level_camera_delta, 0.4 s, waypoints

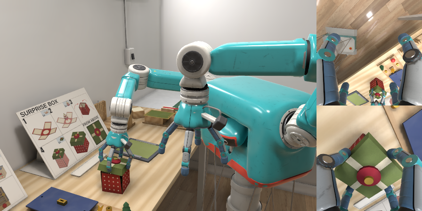R -164 512 872, -15 99 -9, -96 -12 24, 86, tips 0 -51 123, 49 0 123, 0 49 123, -49 0 123. L 74 295 539, -1 100 -1, -32 -1 -95, 126, tips 0 70 123, 71 0 123, 0 -71 123, -71 0 123. Base. Camera 613, 0 31 95, 100 1 0

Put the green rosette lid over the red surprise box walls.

R495508496505499492485t500504500i487501499m500486499r513501499 L500500500t500500500i500500500m500501500r500500500 B500500500
